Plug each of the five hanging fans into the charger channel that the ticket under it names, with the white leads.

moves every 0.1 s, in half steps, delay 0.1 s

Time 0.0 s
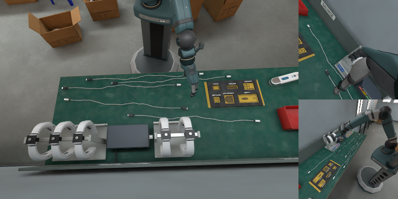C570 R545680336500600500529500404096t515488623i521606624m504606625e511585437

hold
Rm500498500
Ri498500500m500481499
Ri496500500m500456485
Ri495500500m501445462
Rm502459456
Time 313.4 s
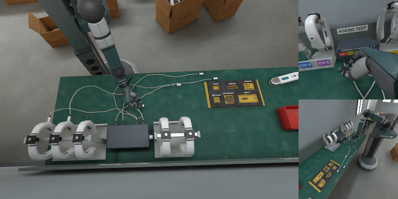C570 R472725324569567471463498407005t516533624i516560626m507545563e438606381

R403496499500518500500t501511496i502488496
R403494499498518501500t500509497i501490497
R403494499498518501500
R410494499500518500500
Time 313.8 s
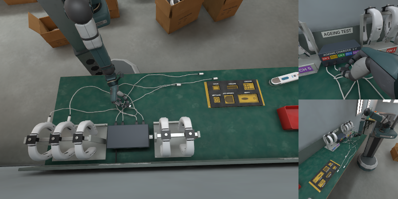C570 R452724324564566462451498413006t516532624i516560626m507545563e428605378

R442496501500512500500
R477500501
hold
hold
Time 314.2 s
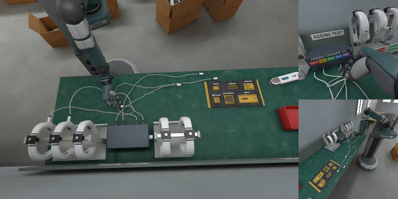C570 R444724324562566458446498416006t516532624i516560626m507545563e424604378

hold
B503500498
B508500493
B515500487
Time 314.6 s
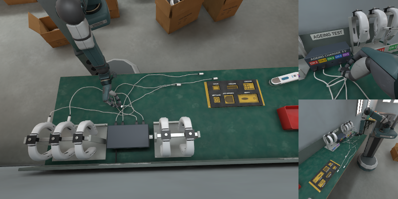C570 R444724324562566458446498416006t516532624i516560626m507545563e425604378

B521500481
B526499476
R500498500 B532499471
B537499468
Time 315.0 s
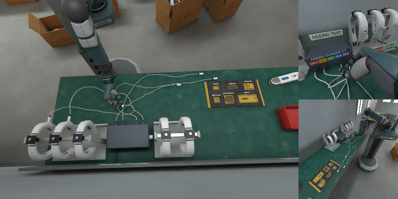C570 R446724325559566454440498420006t516532624i516560626m507545563e430604380

R500500500 B543498464
B548498459
B552498456
R500500500 B557497453
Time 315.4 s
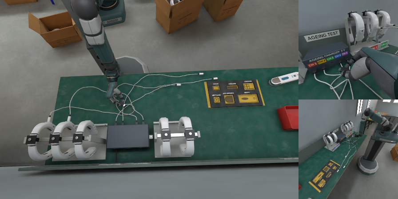C570 R449724327554566448433498426006t516532624i516560626m507545563e437604383

B560497449
B564497448
R500500500 B567496446
B570496442
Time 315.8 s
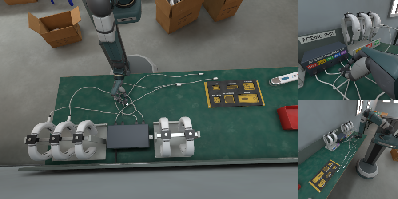C570 R455724329544566440421497439006t516532624i516560626m507545563e454604387

B572496441
B573496440
B574495438
R498500501500500500500 B576495437
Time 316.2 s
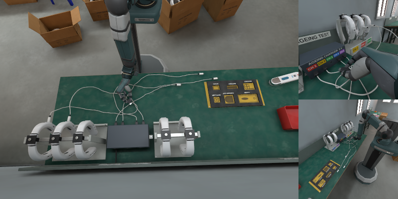C570 R461724330532566433411497455006t516532624i516560626m507545563e471604387

R500500500 B576495439
B575495440
B575495440
B573496441
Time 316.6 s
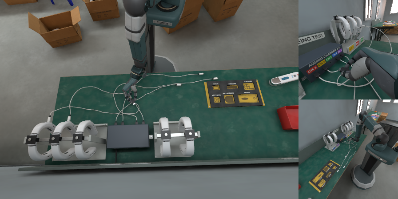C570 R468724330519566428404497472006t516532624i516560626m507545563e489604384

B572496442
B569496443
B567496445
B564496448
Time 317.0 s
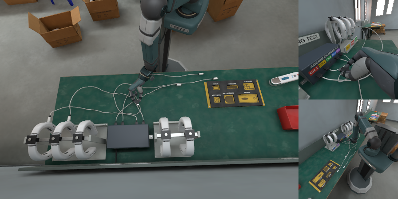C570 R475724329507566426401497489006t516532624i516560626m507545563e504604379

B560497451
B556497455
B552497458
R500500500 B547497461
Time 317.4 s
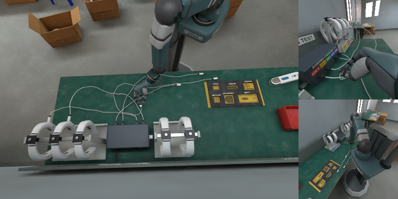C570 R479724327497567425400497501006t516532624i516560626m507545563e513604374

B542498467
B537498472
B531499477
R500500500 B525499482
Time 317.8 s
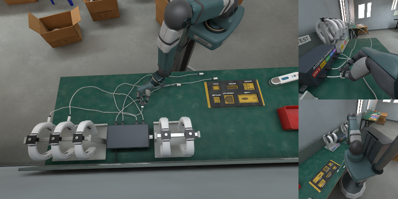C570 R483724326489567426401497513006t516532624i516560626m507545563e523604367

R499500498 B520499487
B514499490
B508499495
hold
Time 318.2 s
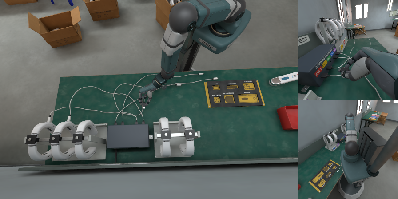C570 R485724324487566426401497515006t516532624i516560626m507545563e526604365

hold
hold
hold
hold
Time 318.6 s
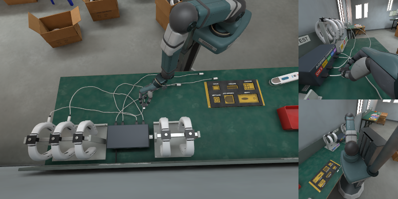C570 R485724324487566426401497515006t516532624i516560626m507545563e526604365

hold
hold
hold
R469502487
